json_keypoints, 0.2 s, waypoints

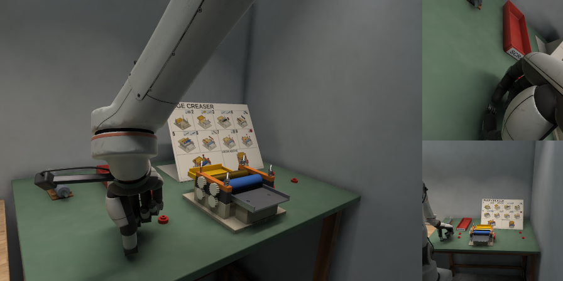R 562 156 2, -2 -14 -99, 99 -15 1, 12, tips 24 43 155, 25 91 157, 9 62 105, -14 57 94, -30 55 85. Base. Camera 56 250 335, 87 -45 -20, -44 -89 8
{"arm": {"points": [563.6, 173.0, 120.5, 546.1, 158.1, 1.6, 577.5, 153.4, 1.8], "thumb": [24.4, 43.3, 155.1], "index": [25.1, 90.9, 157.0], "middle": [8.7, 61.7, 105.1], "ring": [-14.2, 56.8, 93.9], "little": [-30.1, 55.2, 84.9]}, "base": [0.0, 0.0, 0.000]}

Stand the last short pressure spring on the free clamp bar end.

{"arm": {"points": [563.5, 172.5, 119.1, 546.2, 157.6, 0.3, 577.2, 153.0, 0.5], "thumb": [24.5, 43.2, 155.1], "index": [25.0, 90.9, 156.9], "middle": [8.7, 61.7, 105.2], "ring": [-14.3, 57.2, 93.5], "little": [-30.5, 55.9, 84.4]}, "base": [0.0, 0.1, 0.000]}
